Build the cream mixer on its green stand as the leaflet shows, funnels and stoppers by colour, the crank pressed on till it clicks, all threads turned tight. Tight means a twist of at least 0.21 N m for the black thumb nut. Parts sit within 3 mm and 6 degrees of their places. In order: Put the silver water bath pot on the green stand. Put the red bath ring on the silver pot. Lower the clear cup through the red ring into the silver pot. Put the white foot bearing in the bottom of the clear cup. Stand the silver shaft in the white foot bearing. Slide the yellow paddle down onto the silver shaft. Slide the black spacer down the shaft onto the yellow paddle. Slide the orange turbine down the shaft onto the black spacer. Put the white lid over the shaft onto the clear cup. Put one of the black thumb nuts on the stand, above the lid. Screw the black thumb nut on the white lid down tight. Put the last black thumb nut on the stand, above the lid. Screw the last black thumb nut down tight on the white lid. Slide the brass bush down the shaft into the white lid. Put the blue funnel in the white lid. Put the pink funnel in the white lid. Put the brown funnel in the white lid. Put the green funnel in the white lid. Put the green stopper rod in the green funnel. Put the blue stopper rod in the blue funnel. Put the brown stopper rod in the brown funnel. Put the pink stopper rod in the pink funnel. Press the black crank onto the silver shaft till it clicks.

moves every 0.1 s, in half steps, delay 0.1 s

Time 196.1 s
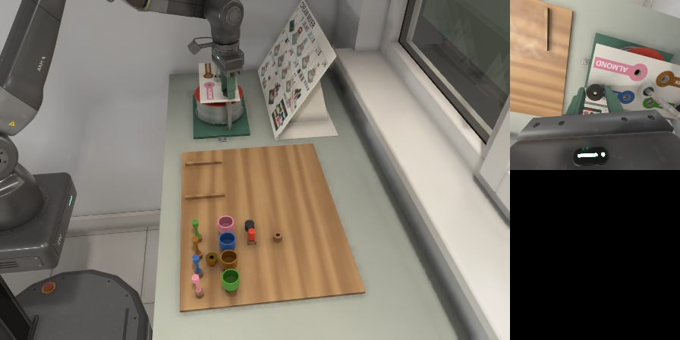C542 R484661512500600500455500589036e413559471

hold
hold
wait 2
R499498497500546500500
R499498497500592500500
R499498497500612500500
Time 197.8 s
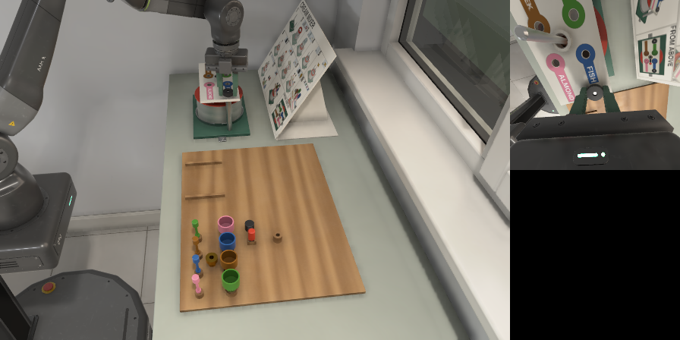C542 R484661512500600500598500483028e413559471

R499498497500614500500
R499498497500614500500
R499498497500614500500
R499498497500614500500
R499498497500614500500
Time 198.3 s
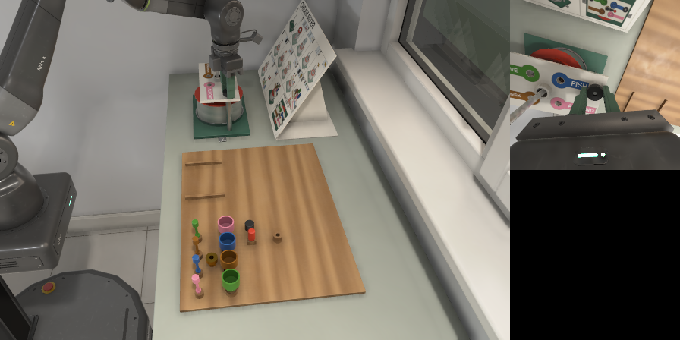C542 R484661512500600500524500403028e413559471

R499498497500614500500
R499498497500614500500
R497498497500616500500
R496498498500616500500
R498498499500618500500
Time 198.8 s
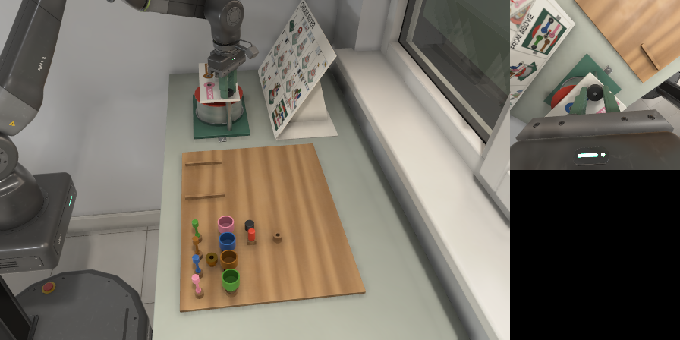C542 R484661512500600500436500423028e413559471

R499498497500610500500
R499498497501570498500
R499498497501528498500
hold
R499498497500504500500
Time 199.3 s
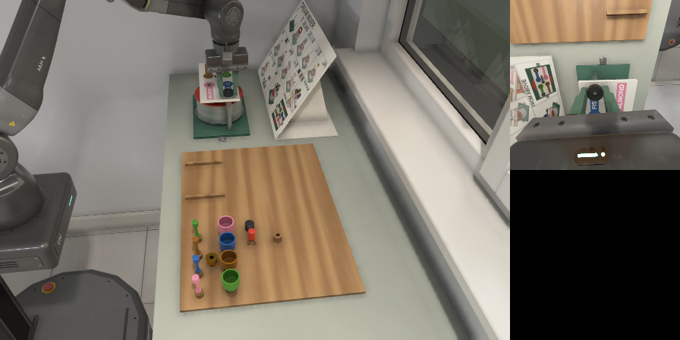C542 R484661512500600500401500484029e413559471

hold
R498498499500504500510
R498498499500504500508
hold
hold
hold
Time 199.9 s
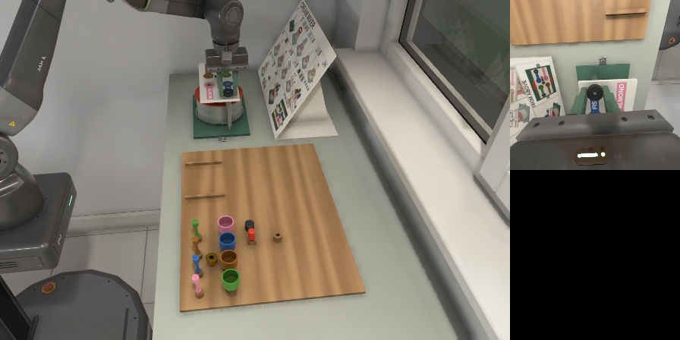C542 R484661512500600500401500485030e413559471

hold
hold
hold
hold
hold
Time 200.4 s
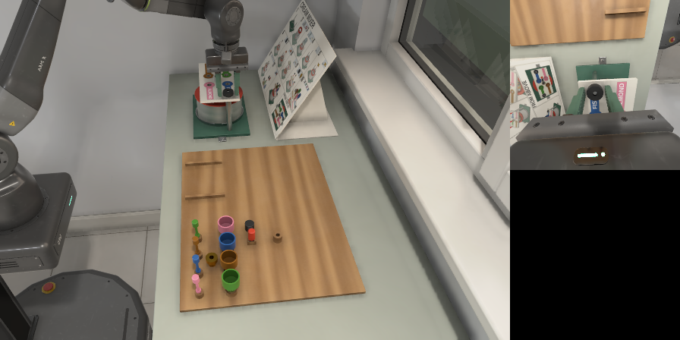C542 R484661512500600500401500486036e413559471

hold
R497484497
R498468495
R497458486500498500500
R497460471500494500500
R496472440500486500500
R495486412500478500505
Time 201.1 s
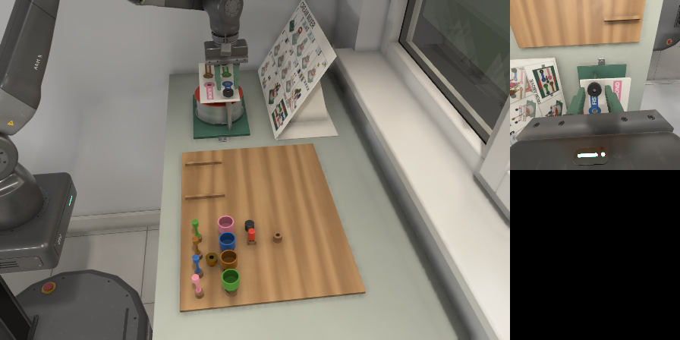C542 R484654509500600500401500484036e410556468

R495496396500470500500
R494502394500466500500
R493504396500464500500
R493504400500462500500
R494504405500462500500
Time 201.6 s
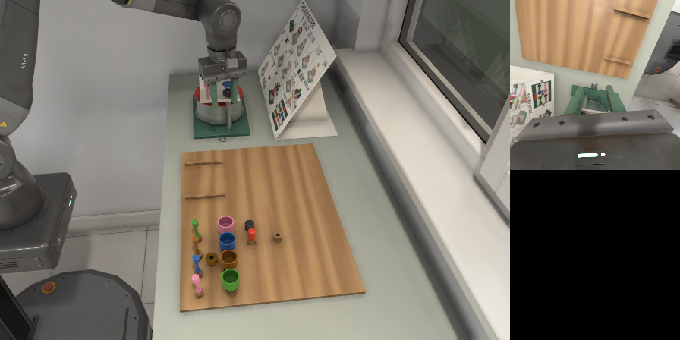C542 R483653483500600500409500458041e407548455

R495504407500464500500
R495504412500464500500
R494504413498462499500
R494504413498462499500
R494504413498462499500
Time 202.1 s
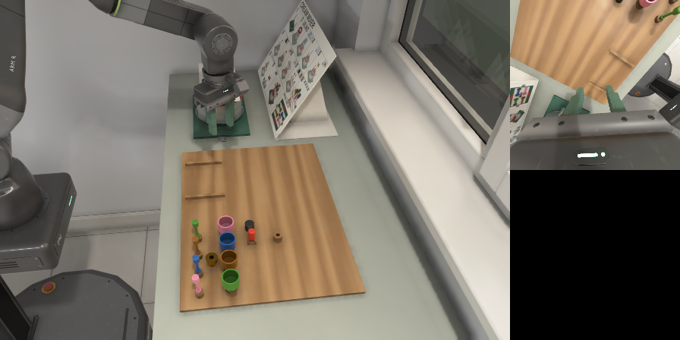C542 R482654459500600500429500429041e406544444

R494506415500462500500
R494506415500464500500
R494508413498464499500
R495510412498462499500
R494510409500462500500
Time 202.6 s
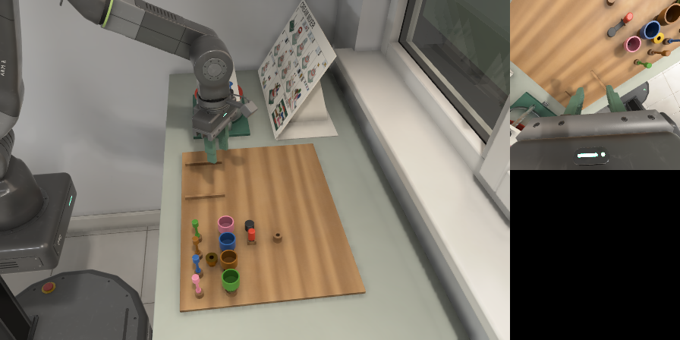C542 R481656436500600500457501410041e406543435

R495512407500462500500
R494516403498462499500
R493520400498464499500
R492526397498466499500
R493532400498470499500
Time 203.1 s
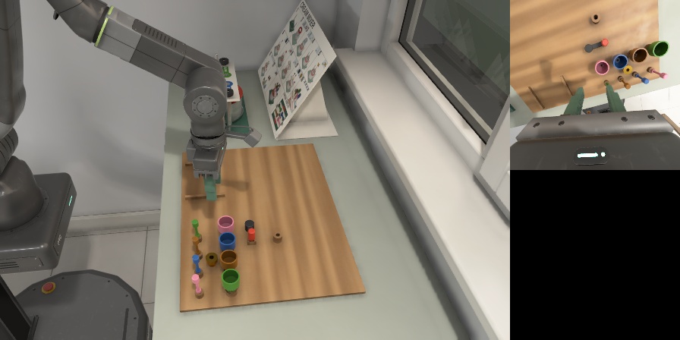C542 R480661410500600501491501400041e409544425

R493544411499476502500
R496550425500482500500
R495544453498490499500
R496530479
R497514497
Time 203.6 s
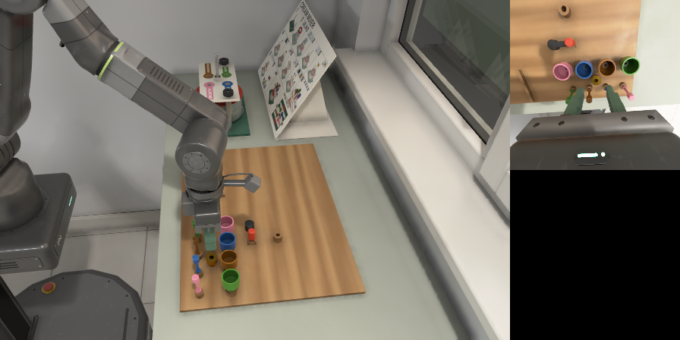C542 R479672389500600501511501401041e417549415

R498504499
hold
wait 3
R498500504
R498500506
hold
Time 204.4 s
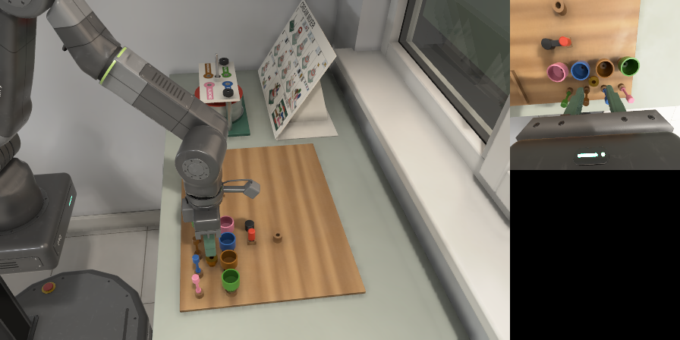C542 R479674388500600500511500401041e419550414

hold
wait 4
R497506501
R497516501
R497532501
R499544502
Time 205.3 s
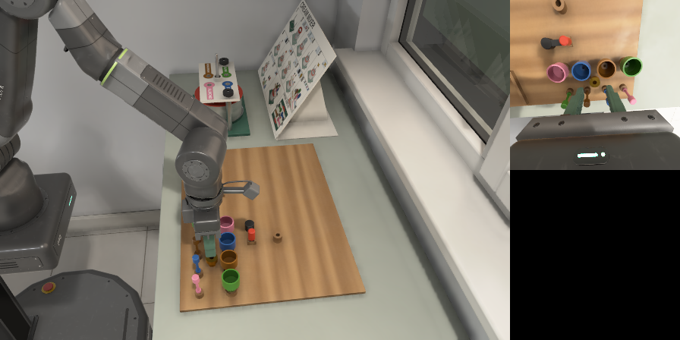C542 R479676389500600500511500401041e420551414

R497546501
R497538501
R497526501
R497516501
R497508501
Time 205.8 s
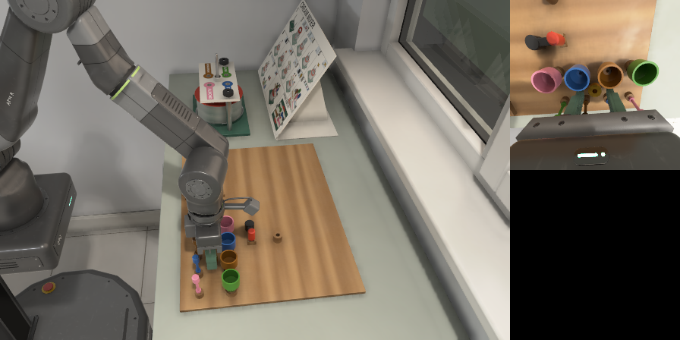C542 R479687389500600500511500401041e427556413

hold
hold
R497498501500500500460
R497498501500500500460
R499498502500500500460
R500498500500500500469
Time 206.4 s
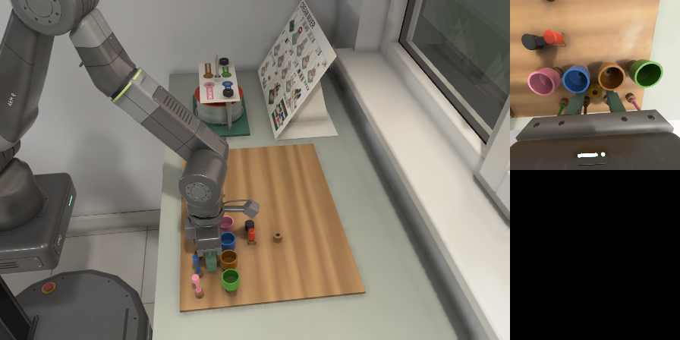C542 R479688389500600500511500401031e427556413

hold
hold
R497498501
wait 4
R497484501
R497466501
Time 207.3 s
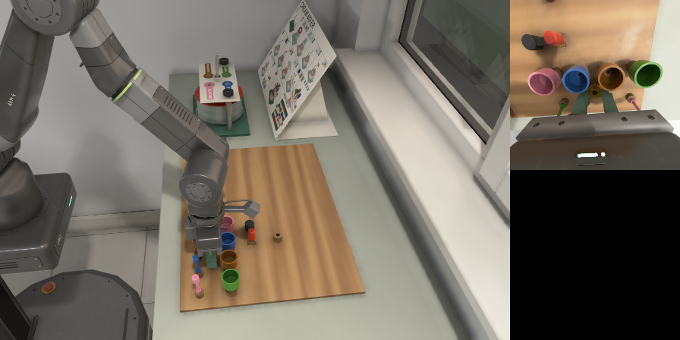C542 R479688389500600500511500401024e427556413

R497438501
R498416504
R500406517
R498412536
R500424563
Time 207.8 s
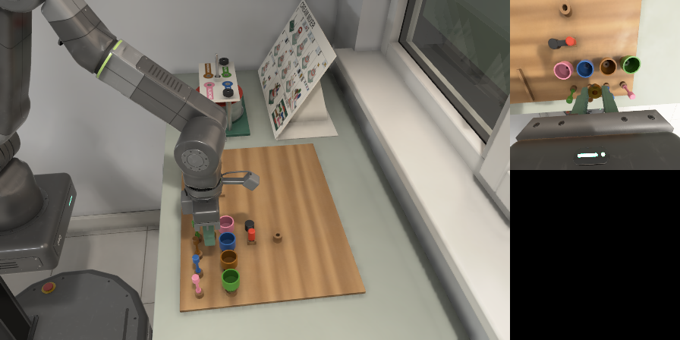C542 R479669391500600500511500401024e416548416

R499436586
R500448601
R498456605
R500460606
R499462608
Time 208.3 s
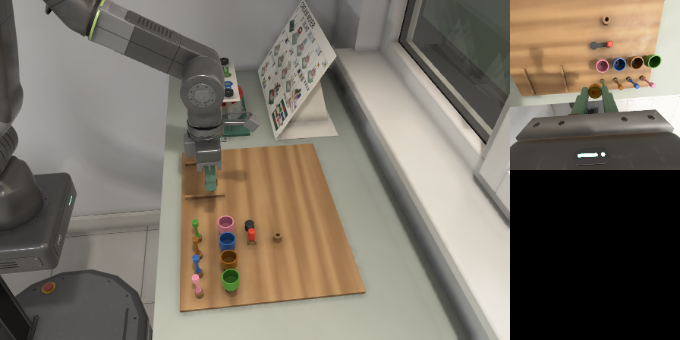C542 R479654415500600499511499401024e405542426

R501466608
R501468608
R500472610
R500472610
R499474610
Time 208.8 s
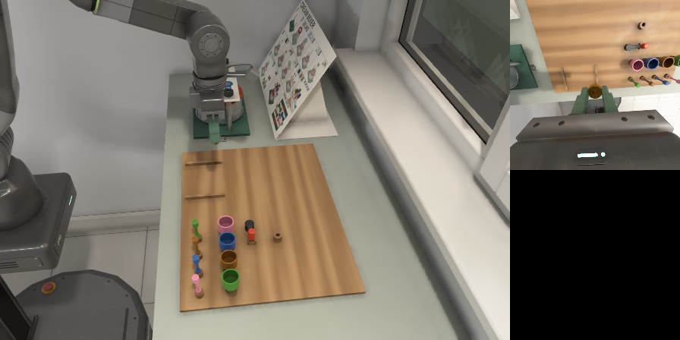C542 R480645445500600499511499401024e400540436

R499474608
R501476608
R500476610
R500476610
R500476610
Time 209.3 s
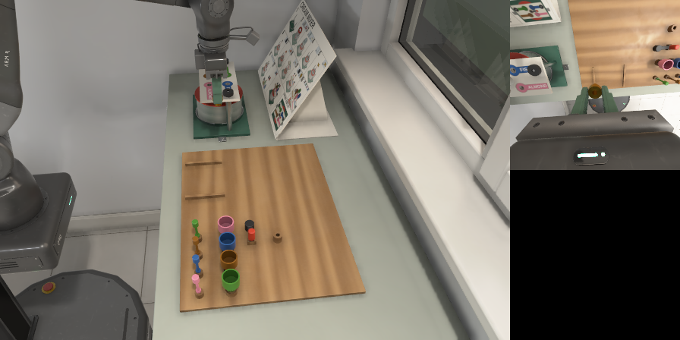C542 R480639475500600499511499401024e400542446

R499478608
R499478608
R500478610
R500478610
R499480610
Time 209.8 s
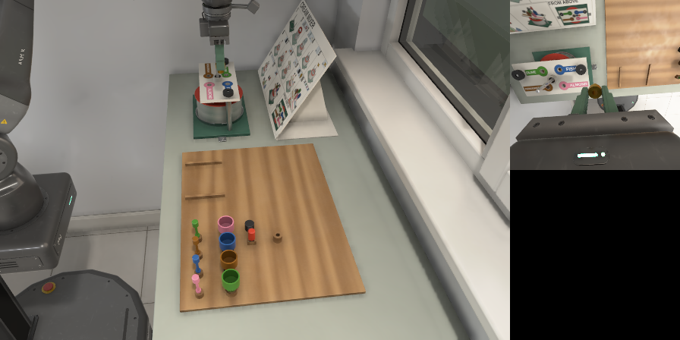C542 R480633505500600499511499401024e403547460

R499480608
R501484604
R500488595
R499496566
R498504536
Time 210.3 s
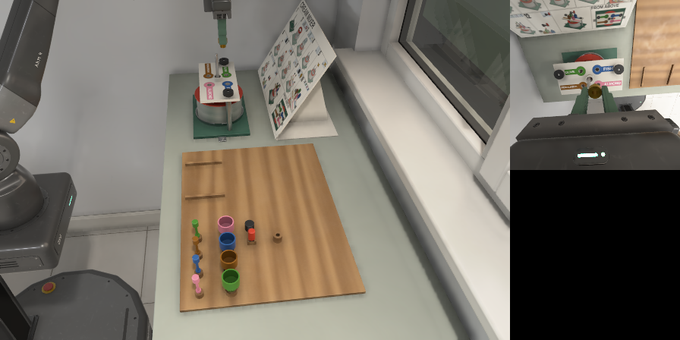C542 R481630533500600499511499401024e407558476

R499504513
hold
hold
R499496497
hold
hold
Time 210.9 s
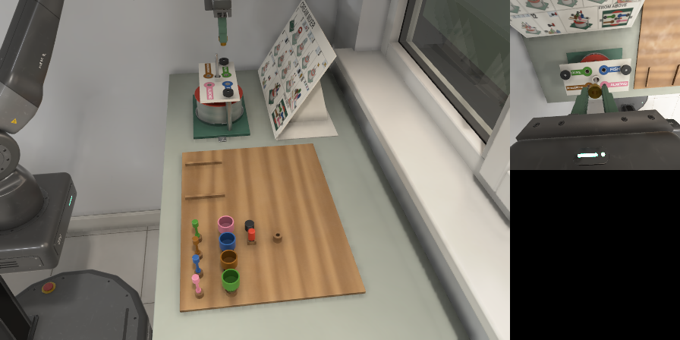C542 R481631536500600500511500401024e408561479

hold
hold
hold
hold
R498498495
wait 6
R486502497
R476510495
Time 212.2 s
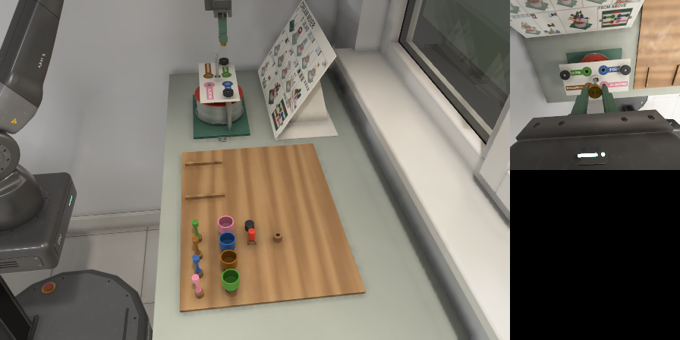C542 R481631535500600500511500401024e407560479

R470516494
R474520494
R484522496
R493524497
R497528497
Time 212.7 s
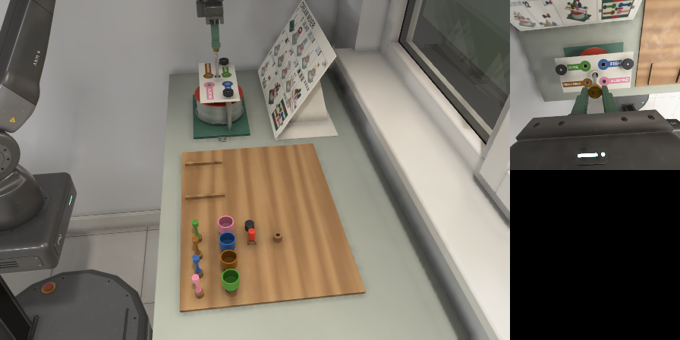C542 R475635535500600500511500401024e405558478

R497532497
R499542497
R499552497
R499556497
R497552497
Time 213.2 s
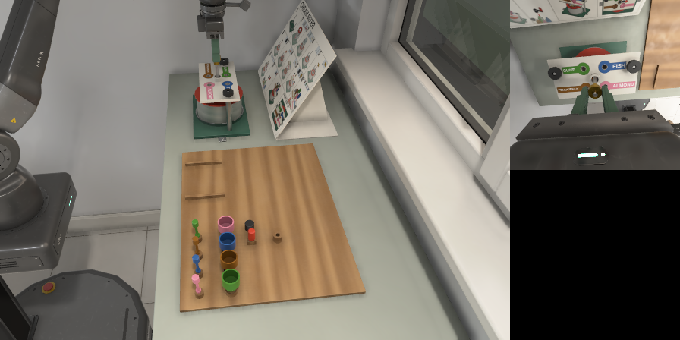C542 R475646535500600500511500401024e406560479

R497540497
R499528497
R498518499
R497518497
hold
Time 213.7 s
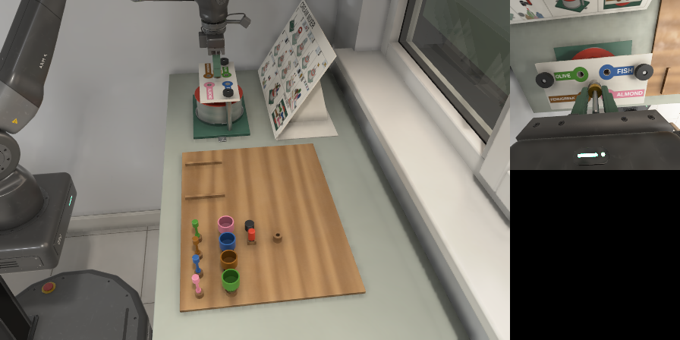C542 R475657535500600500511500401024e408562481

hold
hold
R497498497500500500510
hold
hold
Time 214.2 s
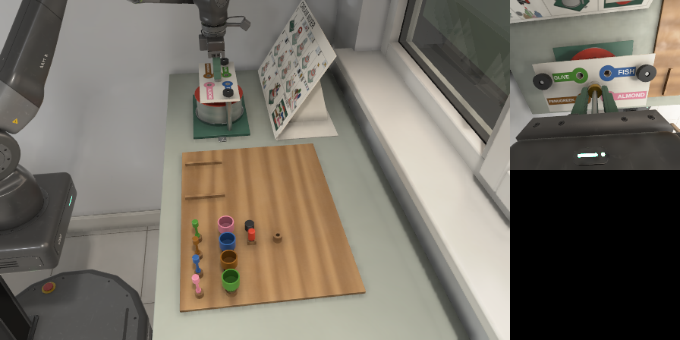C542 R475658535500600500511500401025e408563482

R498498499
hold
hold
hold
R499474497
R499450497
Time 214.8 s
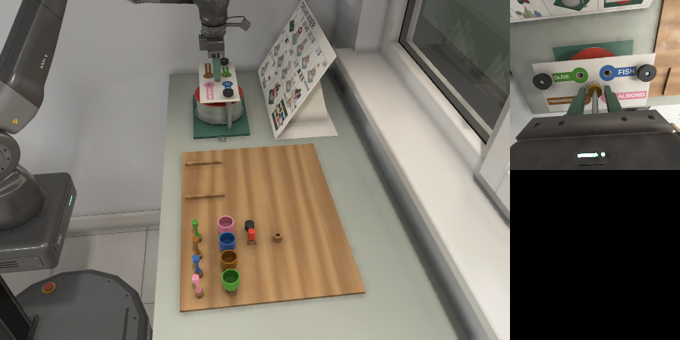C542 R475659535500600500511500401034e408563482

R499422497
R497408497
R498416488
R499442476500502500500
R504472448500508500500
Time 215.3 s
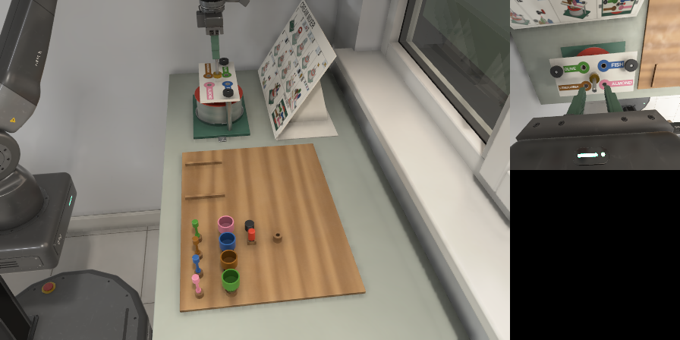C542 R475638533500600500511500401034e404557476

R505492418500512500516
R507502397500516500500
R507506388500520500500
R507510388500524500500
R507510388500524500500
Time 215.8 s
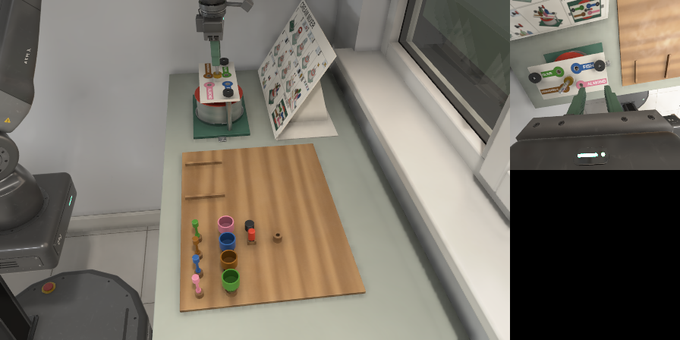C542 R477637513500600500499500400040e403550465

R507512388500526500500
R507512388500526500500
R507514388498528499500
R507514388498528499500
R507516388500528500500
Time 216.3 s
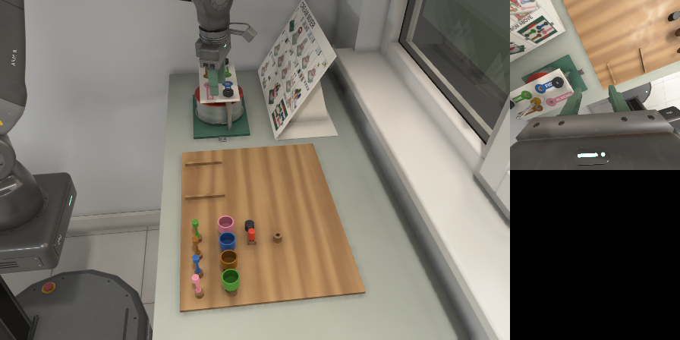C542 R480641483500600501475501403050e401544451

R509514389500528500500
R509516389498528499500
R506518390497528501500
R506520390500528500500
R508522391500528500500
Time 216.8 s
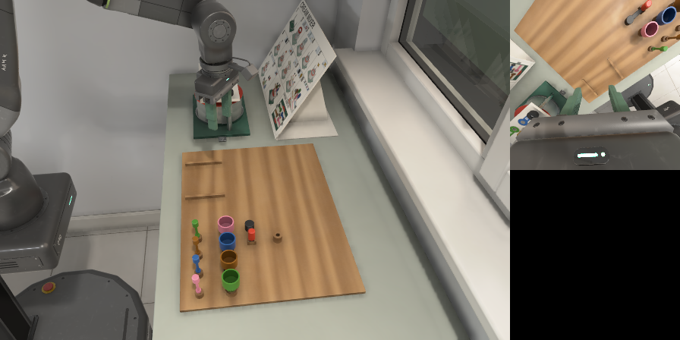C542 R482646453500600500450500413050e402542440

R507524393498528499500
R507528393498526499500
R506530395500524500500
R506532395500522500500
R506536396498520499500
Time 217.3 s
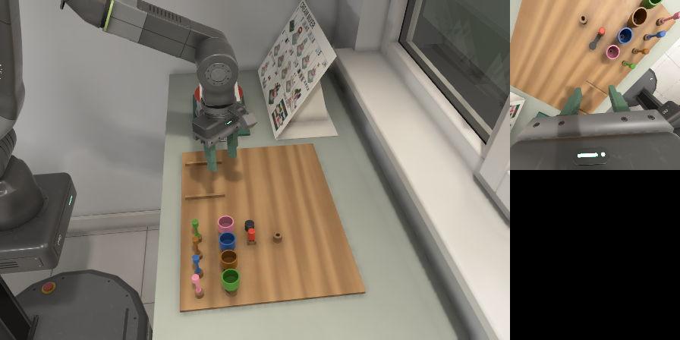C542 R485653424500600501430500428050e408543430

R507540399498518499500
R505546407498516499500
R505550420500512500500
R503542445
R501530472498502499500
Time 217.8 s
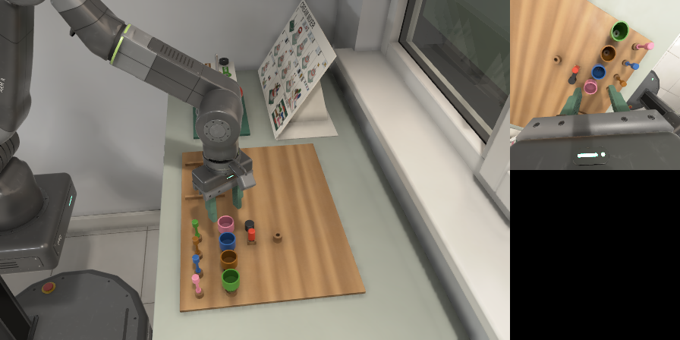C542 R487665399500600501420500440050e417549420

R499514491
hold
hold
R497498501
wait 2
R498498504
hold
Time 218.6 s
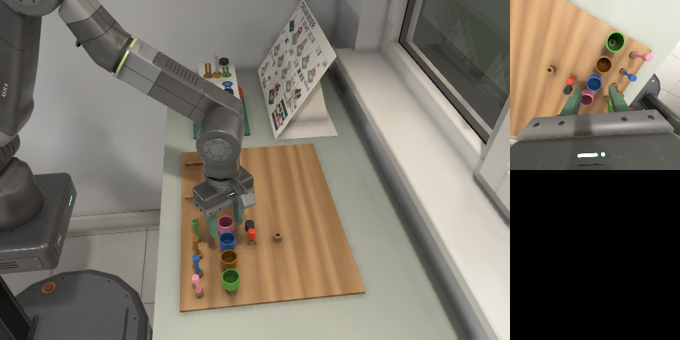C542 R487670395500600500419500441050e420551418

hold
hold
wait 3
R497512501
R497528501
R499544502
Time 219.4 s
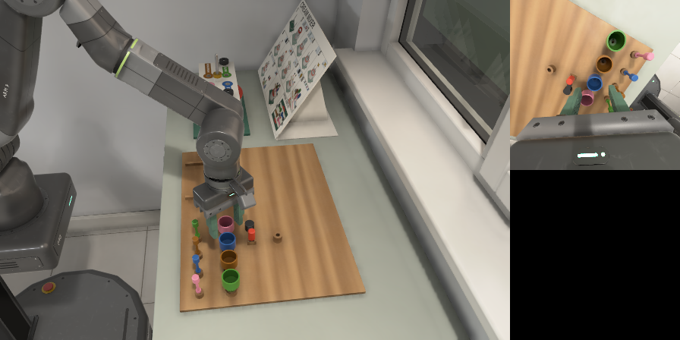C542 R487671395500600500419500441050e421551418

R499552502
R497544501
R497528501
R497512501
hold
